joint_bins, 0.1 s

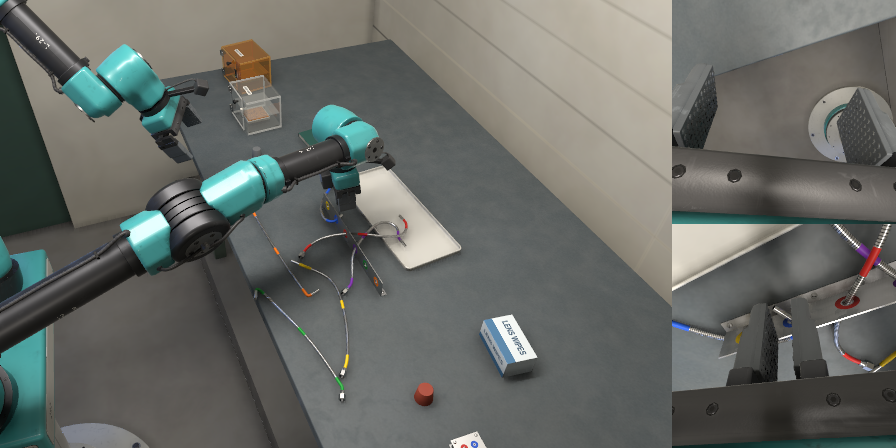R joints -18 76 26 154 -81 26, 809 71 64, 12 -8 -99, -8 -99 7, 14. L joints -14 7 138 -69 26 -134, 499 217 194, 48 0 -88, -36 -91 -20, 94. Camera 429 -876 953, 26 68 -69, 95 -32 4

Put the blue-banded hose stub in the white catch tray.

129 128 128 134 129 117 39 128 128 128 128 128 128 255
